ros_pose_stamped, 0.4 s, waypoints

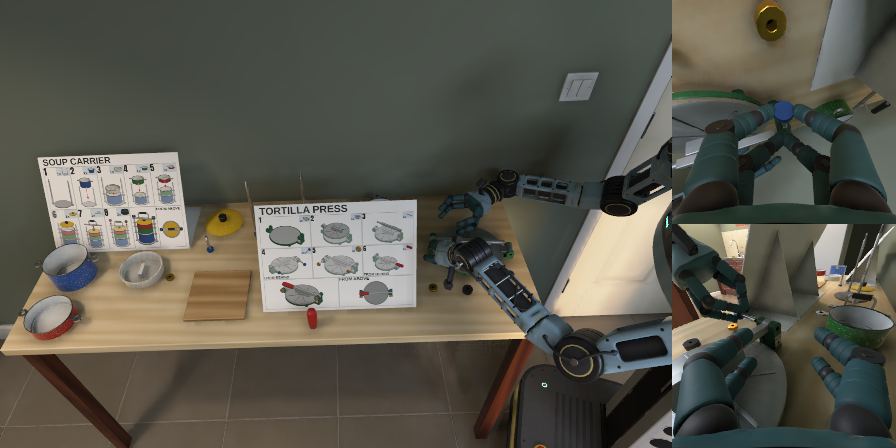R 574 -211 77, 63 75 -18, 77 -64 0, 63, tips 19 -40 131, 19 39 132, -19 40 131, -19 -40 131. L 586 -60 75, 40 -55 -74, 92 25 31, 15, tips 19 15 130, 19 -16 130, -19 -5 131, -19 4 131. Base. Camera 533 838 1080, 26 -65 -71, -94 -33 -4
right_pose: {position: {x: 0.5737, y: -0.2112, z: 0.0771}, orientation: {x: -0.695, y: -0.324, z: -0.582, w: 0.271}}
right_gripper: {position: 0.0630}
right_thumb: {thumb_x: 0.0188, thumb_y: -0.0398, thumb_z: 0.1310}
right_index: {index_x: 0.0186, index_y: 0.0394, index_z: 0.1315}
right_middle: {middle_x: -0.0186, middle_y: 0.0402, middle_z: 0.1309}
right_ring: {ring_x: -0.0186, ring_y: -0.0399, ring_z: 0.1312}
left_pose: {position: {x: 0.5859, y: -0.0597, z: 0.0755}, orientation: {x: 0.608, y: 0.706, z: -0.083, w: 0.354}}
left_gripper: {position: 0.0147}
left_thumb: {thumb_x: 0.0191, thumb_y: 0.0153, thumb_z: 0.1298}
left_index: {index_x: 0.0186, index_y: -0.0156, index_z: 0.1304}
left_middle: {middle_x: -0.0186, middle_y: -0.0049, middle_z: 0.1306}
left_ring: {ring_x: -0.0186, ring_y: 0.0044, ring_z: 0.1307}
base: {forward: 0.0000, left: 0.0000, turn_left: 0.000}

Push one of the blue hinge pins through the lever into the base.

right_gripper: {position: 0.0631}
right_thumb: {thumb_x: 0.0188, thumb_y: -0.0399, thumb_z: 0.1310}
right_index: {index_x: 0.0186, index_y: 0.0397, index_z: 0.1315}
right_middle: {middle_x: -0.0186, middle_y: 0.0399, middle_z: 0.1316}
right_ring: {ring_x: -0.0186, ring_y: -0.0401, ring_z: 0.1312}
left_pose: {position: {x: 0.5873, y: -0.0615, z: 0.0751}, orientation: {x: 0.608, y: 0.706, z: -0.083, w: 0.354}}
left_gripper: {position: 0.0002}
left_thumb: {thumb_x: 0.0190, thumb_y: -0.0090, thumb_z: 0.1176}
left_index: {index_x: 0.0176, index_y: 0.0241, index_z: 0.1016}
left_middle: {middle_x: -0.0186, middle_y: 0.0321, middle_z: 0.0999}
left_ring: {ring_x: -0.0186, ring_y: -0.0329, ring_z: 0.0994}
base: {forward: -0.0001, left: -0.0002, turn_left: 0.000}
